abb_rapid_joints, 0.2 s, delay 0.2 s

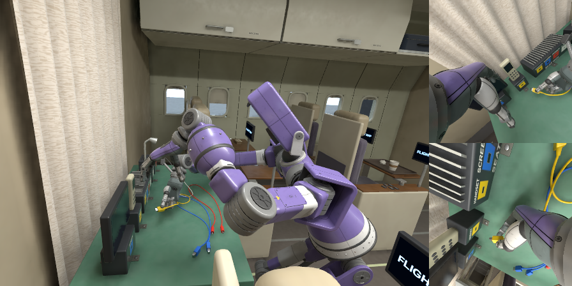R joints 104 23 -64 82 -92 63 -38, 613 87 61, 11 98 -16, 12 -17 -98, 1, tips 10 34 124, 17 55 126, 6 45 63, -10 44 56. L joints 136 45 -67 98 73 -97 48, 575 183 241, 0 0 -100, -100 0 0, 96, tips 15 12 123, 21 -106 124, 4 -106 125, -13 -107 122. Torso joints 309. Base. Camera 390 838 569, 4 -96 -29, -100 -6 6
T_ROB_R: MoveAbsJ [103.9,23.1,-64.4,82.1,-92.4,63.3,-38.1], vmax, fine, tool0;
T_ROB_R: g_MoveTo 1.0;
T_ROB_R: Set_thumb [9.9,34.2,124.0];
T_ROB_R: Set_index [16.5,55.4,125.6];
T_ROB_R: Set_middle [6.2,45.0,62.9];
T_ROB_R: Set_ring [-10.1,43.6,55.6];
T_ROB_L: MoveAbsJ [136.0,44.8,-66.6,97.7,73.3,-97.2,48.2], vmax, fine, tool0;
T_ROB_L: g_MoveTo 96.0;
T_ROB_L: Set_thumb [15.1,12.0,123.1];
T_ROB_L: Set_index [21.1,-105.7,124.2];
T_ROB_L: Set_middle [4.0,-106.2,125.3];
T_ROB_L: Set_ring [-12.5,-106.9,121.5];
Set_torso [309.3];
Set_base [0.0,0.0,0.0];

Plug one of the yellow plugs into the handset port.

T_ROB_R: MoveAbsJ [113.4,25.0,-72.2,89.0,-102.0,75.4,-37.1], vmax, fine, tool0;
T_ROB_R: g_MoveTo 0.0;
T_ROB_R: Set_thumb [16.5,53.8,117.2];
T_ROB_R: Set_index [20.1,36.4,117.2];
T_ROB_R: Set_middle [6.1,44.2,63.4];
T_ROB_R: Set_ring [-10.0,42.9,56.0];
